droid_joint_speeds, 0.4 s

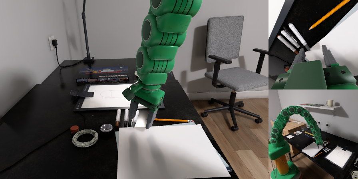R joints 51 13 -5 28 31 6 52, 467 -441 42, 18 -12 -98, -80 56 -21, 55. Camera 502 101 406, -3 -90 -43, -100 4 -2

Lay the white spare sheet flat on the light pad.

[-0.01, 0.00, -0.02, 0.01, 0.02, 0.00, 0.03, 0.41]
